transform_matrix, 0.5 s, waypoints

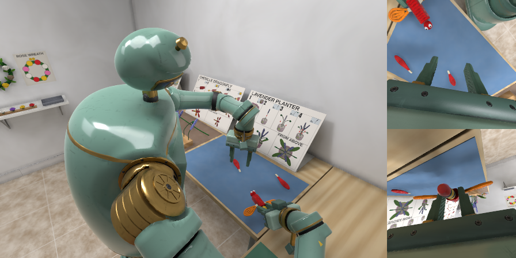R 431 -50 66, -14 79 -60, -98 -19 -1, 26. L 382 98 170, 0 1 -100, -84 54 0, 53. Base. Camera 126 -487 688, 11 85 -51, 99 -14 -2
right matrix: 0.119 -0.982 -0.144 0.431 -0.583 -0.186 0.791 -0.050 -0.804 -0.010 -0.595 0.066; gripper: 0.026
left matrix: -0.545 -0.838 0.004 0.382 -0.838 0.545 0.011 0.098 -0.012 0.002 -1.000 0.170; gripper: 0.053
base: 0.000 0.000 0.000

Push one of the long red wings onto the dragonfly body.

right matrix: 0.119 -0.982 -0.145 0.431 -0.583 -0.187 0.791 -0.050 -0.804 -0.010 -0.595 0.066; gripper: 0.025
left matrix: 0.024 -1.000 0.001 0.561 -1.000 -0.024 0.009 0.109 -0.009 -0.002 -1.000 0.073
